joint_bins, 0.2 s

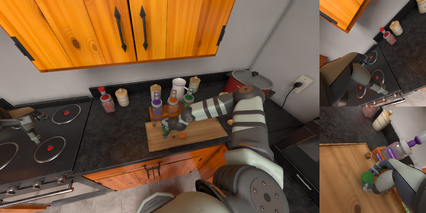R joints 106 56 44 122 32 38 -45, 460 -236 36, 0 0 -100, 100 8 0, 34, tips 13 15 105, 20 62 105, 5 61 106, -8 34 53. L joints 170 35 30 119 48 -16 -18, 472 230 350, 0 0 -100, -100 0 0, 81, tips 13 10 103, 18 -89 104, 3 -89 105, -11 -90 102. Torso joints 826. Base. Camera 127 -35 670, 62 -29 -73, -43 -90 0

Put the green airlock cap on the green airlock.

154 131 132 138 161 119 157 60 128 128 128 128 127 128 128 128 128 128 128 128 128 128 128 128 128 128 128 255 128 128 128 128 128 128 128 128 128 128 128 128 128 128 128 128
